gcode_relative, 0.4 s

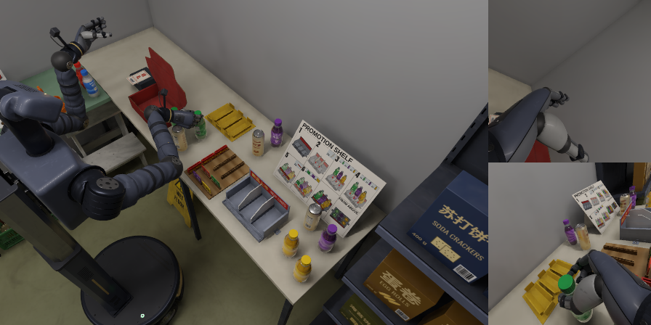R 677 19 152, 81 13 -58, 16 -99 0, 21, tips 15 21 124, 15 71 126, 7 44 74, -10 41 66, -21 39 60. L 547 331 543, 92 -40 5, -40 -92 -1, 96, tips 15 12 123, 21 -106 124, 4 -106 125, -13 -107 122, -28 -104 102. Base. Camera -70 -867 1272, 47 38 -80, 62 -78 -1

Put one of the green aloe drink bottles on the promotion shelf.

T1 G91 G1 X0.0 Y0.0 Z0.0 A0.0 B0.0 C0.0 S14.8
T1 M100 (thumb) 0.2 5.4 0.1
T1 M100 (index) 0.0 0.1 -0.8
